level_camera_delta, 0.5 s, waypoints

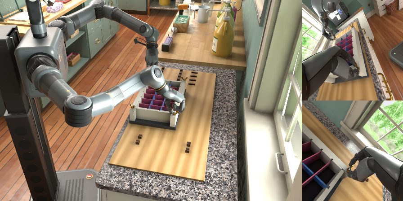R 111 762 1071, 0 100 1, 100 0 -4, 5, tips 16 31 123, 25 62 125, 6 44 75, -13 40 67. L -3 762 1438, 1 100 1, -8 -1 100, 5, tips 22 -31 124, 25 -62 125, 6 -45 64, -14 -43 56. Base. Camera 874, 0 55 84, 100 0 0

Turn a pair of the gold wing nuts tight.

R502500502499421499504t510496501i500501499m500500500r500500499 L499500504500420499503t498503500i500499500m500501504r500501503 B500500500
